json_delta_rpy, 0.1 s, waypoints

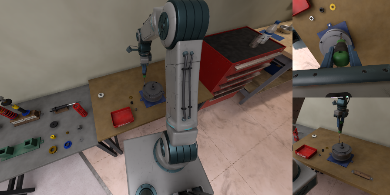R 573 23 271, 0 3 -100, 99 -14 0, 31. Base. Head -12 55. Camera -7 135 796, 55 -12 -82, -22 -98 0

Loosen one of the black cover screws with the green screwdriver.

{"arm": {"position": {"x": 0.3, "y": -0.2, "z": -1.3}, "rotation": {"roll": 0.4, "pitch": -0.2, "yaw": 30.5}, "grip": 0.19}, "head": {"pan": 0.1, "tilt": 0.0}}
